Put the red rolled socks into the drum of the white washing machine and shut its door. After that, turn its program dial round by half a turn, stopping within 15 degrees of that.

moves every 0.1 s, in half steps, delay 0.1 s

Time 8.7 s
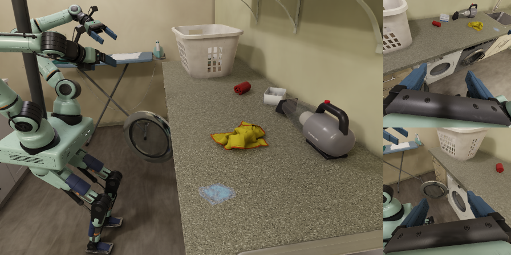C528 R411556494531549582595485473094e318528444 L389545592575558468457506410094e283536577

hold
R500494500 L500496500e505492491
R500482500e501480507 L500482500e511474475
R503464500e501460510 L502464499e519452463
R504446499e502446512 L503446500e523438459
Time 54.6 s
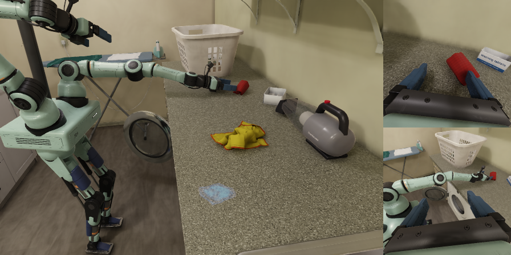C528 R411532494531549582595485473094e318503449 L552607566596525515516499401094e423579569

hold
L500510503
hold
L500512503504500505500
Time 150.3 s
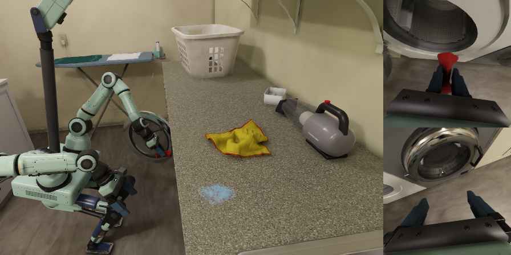C528 R436670419550587497494500400094e333614409 L454708552552585502505500400025e388603585

L575594544502498475500
L576594542502498475500
L576592542502500475500
L576592542500500474500
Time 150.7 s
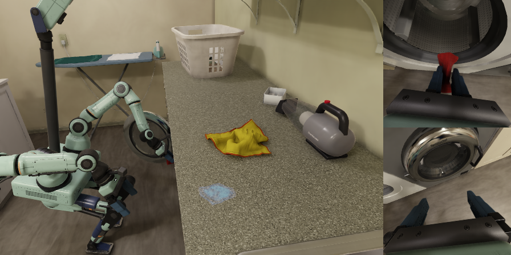C528 R436670419550587497494500400094e333614409 L467725560564577504505500400025e400621589

L578590541501500477500
L583590539499500480500
L588584534501500483500
L594582530
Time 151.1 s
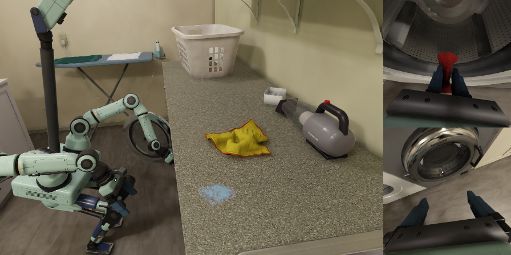C528 R436670419550587497494500400094e333614409 L479739566573569504505500400025e405637593

L598576525501500492500
L604572521
L601570518
L592564514
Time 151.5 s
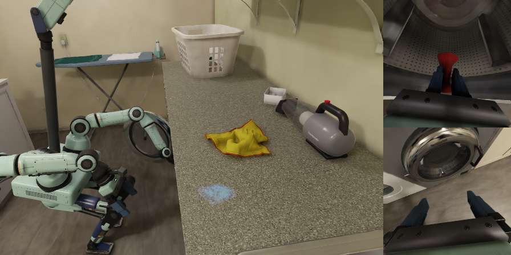C528 R436670419550587497494500400094e333614409 L498755571576565504505500400025e409663587

L575556512500498500500
L555542508
L537534511500498500500
L529522503501498498540
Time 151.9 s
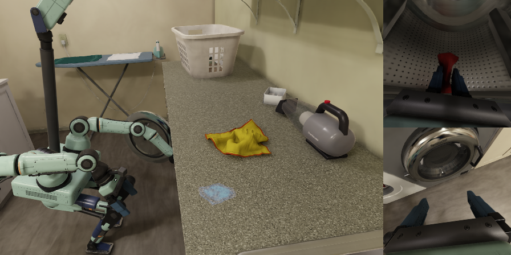C528 R436670419550587497494500400094e333614409 L511765574576565504506500400025e409680575

L521510496501500498540
L515498485499502497535
hold
hold
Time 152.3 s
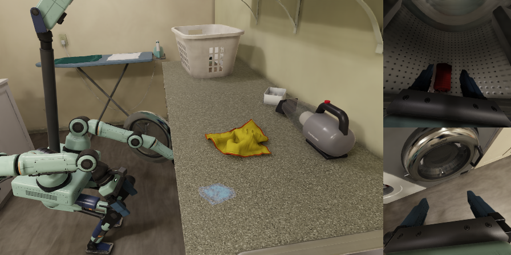C528 R436670419550587497494500400094e333614409 L514767573576564504505500400083e407687568

L500500500
L498500504
L488506514501498503500
L484496508
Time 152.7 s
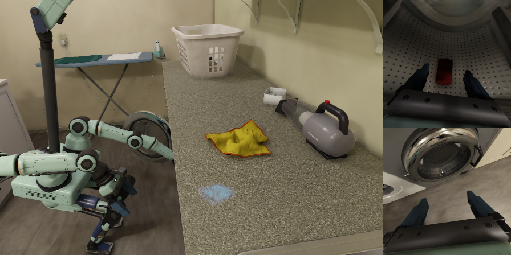C528 R436670419550587497494500400094e333614409 L514767573576564504506499400083e407686570

L486482498500500500500e509452558
L488470486
L480468490
L461456490501502498500
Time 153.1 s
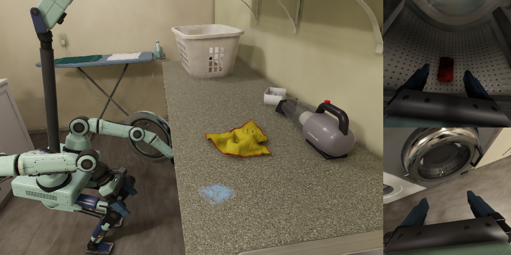C528 R436670419550587497494500400094e333614409 L511765574576565504506500400083e409680577

L441442491
L425426488
L414420488498500499497
L405422495499498502500
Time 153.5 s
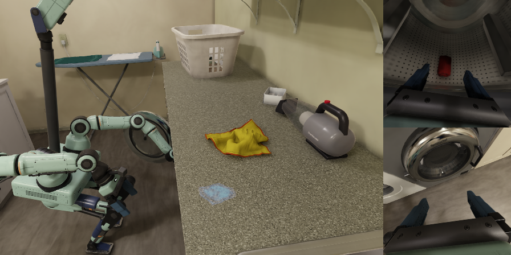C528 R436670419550587497494500400094e333614409 L502756572577564504505500400083e408665590

L397428507498496504494
L393438518497494507500
L389448532496492509494
L387456542498492510500
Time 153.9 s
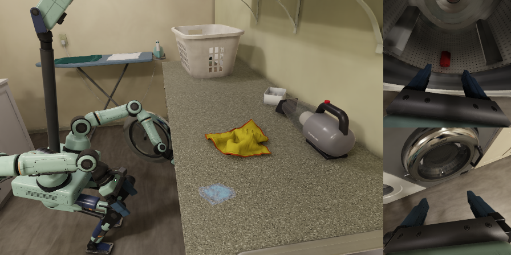C528 R436670419550587497494500400094e333614409 L482741572575566505507499400068e401643603

L385462548498490510494
L384466550498490510500
L385466552497490512494e448426526
L385468554497488512500e446424521
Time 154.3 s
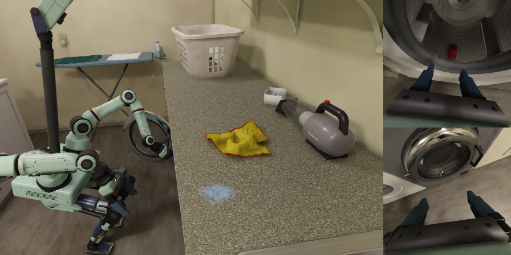C528 R436670419550587497494500400094e333614409 L465734579572569508512498401062e395633609

L385466552497488512494
L388468551495488511500
L396468548496490509497
L412474539498492510500
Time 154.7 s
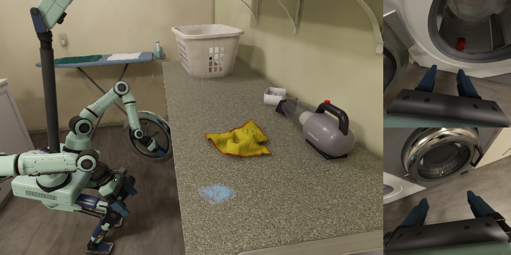C528 R436670419550587497494500400094e333614409 L442726589566574511519497402047e381616613

L434482529499494508500
L463490517
L483496510
hold
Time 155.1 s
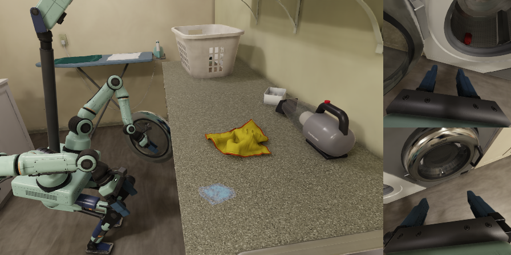C528 R436670419550587497494500400094e333614409 L431723594563577512522497403047e376610613

L500500500
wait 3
L500498500
R500494500e501498498 L500494500e498494499
R499484502e500492496 L500484500e496484498
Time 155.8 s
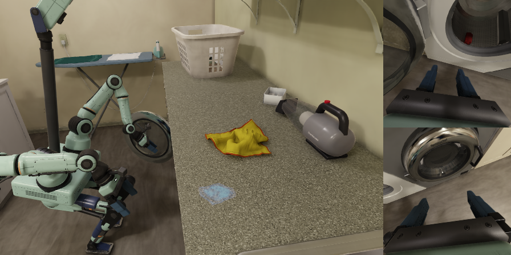C528 R436670419550587497494500400094e333614409 L431723594563577512522497403047e376610613

R499470502e500482496 L498472499e496472500
R499458502e499468497 L500458500e494460500
R498448499e498456499 L500448500e491450501
R498438499e498450499 L500438500e488442497
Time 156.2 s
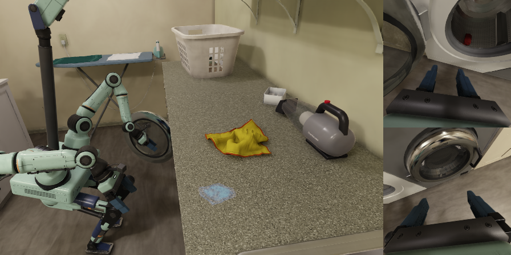C528 R436664419550587497494500400094e332609408 L431717594563577512522497403047e375603612

R500432500e499446502 L500432500e486436496
R500438500e500446500 L502438501e489442500
R501446498e500446500 L502446501e494450504
R500452500e500446500 L500450500e498454506
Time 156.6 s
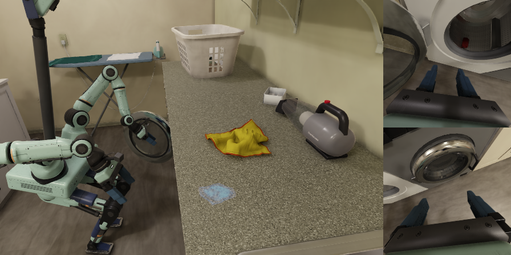C528 R435653419550587497494500400094e332599408 L431706594563577512522497403047e373592612

R502450501e500446500 L500450500e498454506
R500448500e500444500 L500448500e498452506
R502448501e500444500 L502448501e498452506
R502450501e500446500 L502450501501500498500e500454506
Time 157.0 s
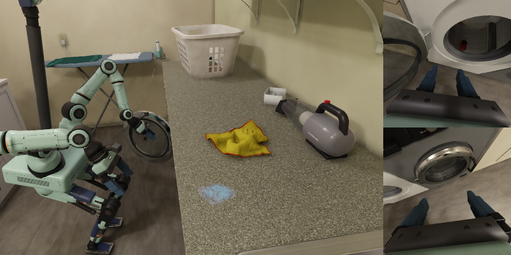C528 R436643419550587497494500400094e332589408 L431697594563577512522497403047e372583613

R501452498e502448501 L502450501e500454504
R501452498e500448500 L500454500e500456504
R500450500e500448500 L500450500e499452502
R502450501e502448501 L500452500e499452502
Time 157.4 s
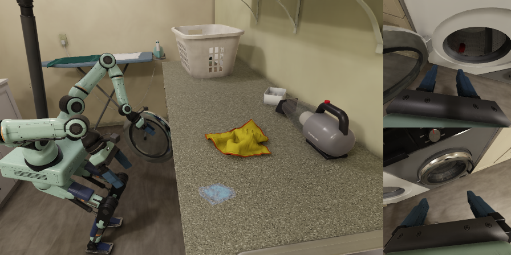C528 R436635419550587497494500400094e333580408 L431688594564576513522497403047e372575614

R502452501e502450501 L500452500e499454502
R502454501e502452501 L500454500e499454502
R500454500e500454500 L500454500e499454502
R500452500e500454500 L502452501e499454502
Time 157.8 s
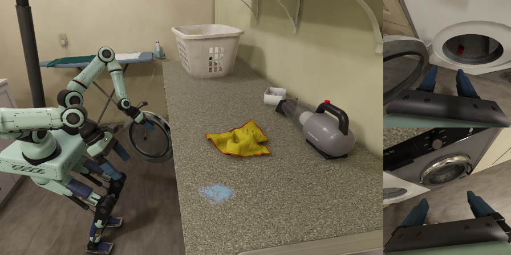C528 R436626419550587497494500400094e333571409 L431679594564576513522498403047e372567614

R501454498e500452500 L502454501e501454503
R502454501e502452501 L502454501e503454503
R502454501e500450500 L500454500e503454503
R500452500e500450500 L500452500e503452503
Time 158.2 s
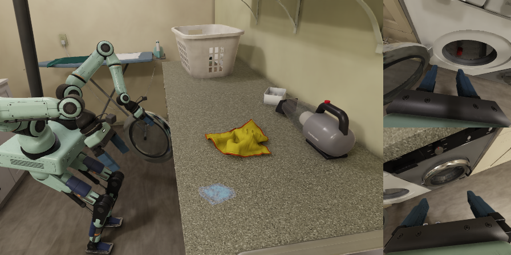C528 R436617419550587497494500400094e333562409 L431670594564576513522498403047e372559615

R500452500e500450500 L498454499e504454506
R498458499e501452498 L498460499e509460510
R500470500e501456498 L498470499e512470514
R498482499e501468498 L500480500e511480511
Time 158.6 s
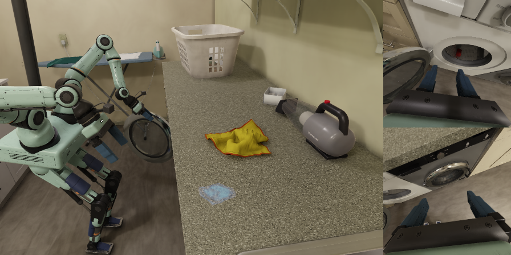C528 R436609419550587497494500400094e333554408 L431663594564576513522497403047e374551616

L497492501e504492506
L497498501499500502500e499498502
hold
hold
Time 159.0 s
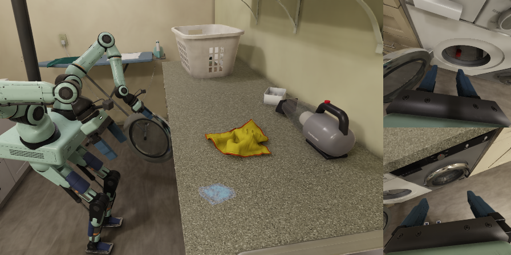C528 R436608419550587497494500400094e333552408 L430661594563577512522497403047e374550617

hold
hold
L493500521499498502497
L487500547498494504490
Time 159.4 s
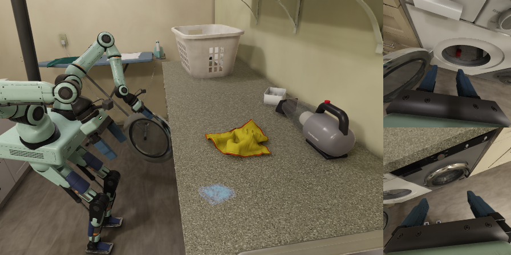C528 R436608419550587497494500400094e333552408 L431661594563577512522497403047e374550617

R500500500 L478502584500492506500
L472502605498490510493
L467504623497490512500
L464504628497488512493
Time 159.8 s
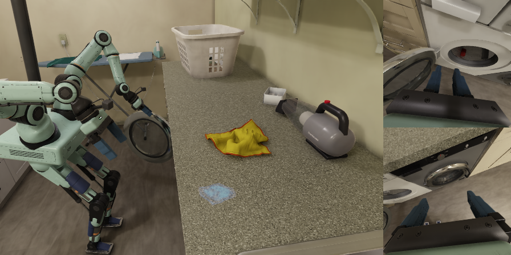C528 R436608419550587497494500400094e333552408 L427661606560579514526498404030e368547619

L464508630497488512500
L462508629497488512493
L462512629497488512500
L460514628497488512494
